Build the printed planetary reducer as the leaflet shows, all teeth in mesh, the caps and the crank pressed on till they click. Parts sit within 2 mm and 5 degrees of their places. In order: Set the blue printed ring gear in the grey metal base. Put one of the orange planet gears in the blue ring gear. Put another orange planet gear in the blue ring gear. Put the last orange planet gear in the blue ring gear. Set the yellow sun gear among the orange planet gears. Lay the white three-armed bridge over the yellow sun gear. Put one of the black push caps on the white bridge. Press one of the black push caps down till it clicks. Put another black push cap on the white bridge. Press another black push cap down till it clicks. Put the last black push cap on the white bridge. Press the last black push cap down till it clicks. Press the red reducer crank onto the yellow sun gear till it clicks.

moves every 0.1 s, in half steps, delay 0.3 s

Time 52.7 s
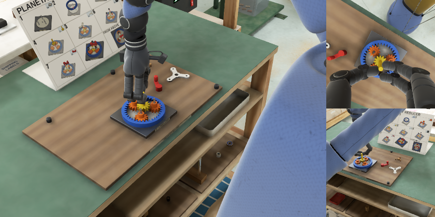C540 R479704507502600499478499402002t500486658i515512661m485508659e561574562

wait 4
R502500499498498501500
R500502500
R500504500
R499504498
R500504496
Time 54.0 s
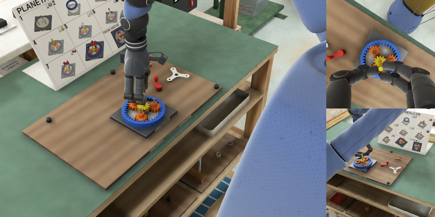C540 R479705508501600498479498402002t500486658i515512661m485508659e562575563

hold
hold
hold
Rt500502499i500496498
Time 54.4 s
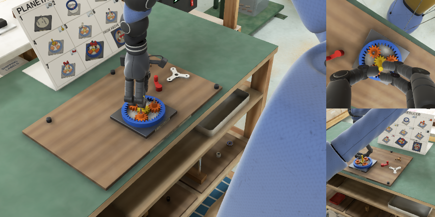C540 R479708508502600498479498402002t500486658i515512661m485508659e561577563

Rt500501500i500498499
Rt500499500i500501500m500501500
Rt500498500i500502500m500503500
Rt500496500i500504500m500504500
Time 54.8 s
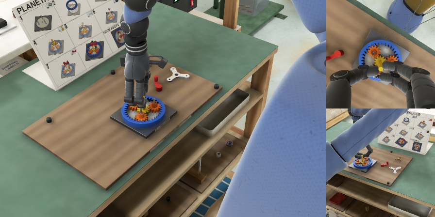C540 R479708508501600498479498402002t500485658i515512661m485508659e561577563

Rt500495500i500505500m500505500
Rt500497500m500506500
Rt500499500i500502500m500505501
hold
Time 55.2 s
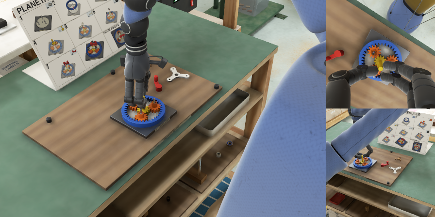C540 R479708508501600498479498402008t500482659i515515661m485511659e561577563

Rm500502501
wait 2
R501482497t500494500i500506499m500507500
R503466501500502500500
R506452510500508500500m500505500e530476500
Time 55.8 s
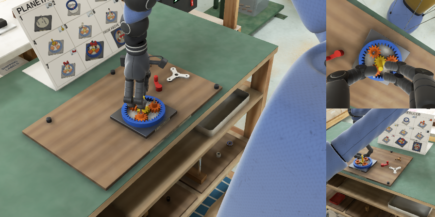C540 R479708508501600498479499402014t500480659i515518661m485517660e561577563

R512452523500514500500e540476503
R519462540500522500500e550488512
R526482552500530500500e554506521
R529496564502534499500e556514525
